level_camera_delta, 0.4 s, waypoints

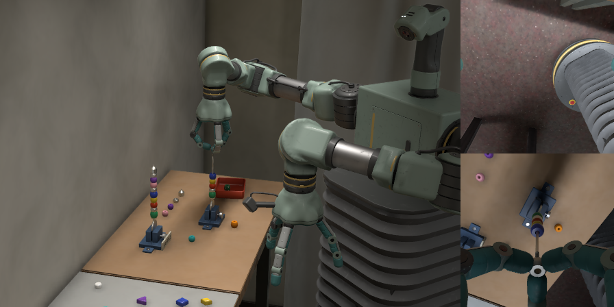R -31 634 1798, 0 100 0, 97 0 -25, 10, tips 0 -13 131, 12 6 131, -11 6 131. L 139 642 1202, 0 100 0, -51 0 86, 142, tips 0 82 147, 71 -41 147, -71 -41 147. Base. Camera 844, 1 34 94, 100 -2 0

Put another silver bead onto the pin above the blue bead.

R500522499500499499490t500510493i484492488m516493488 L500500500500500500500 B500500500
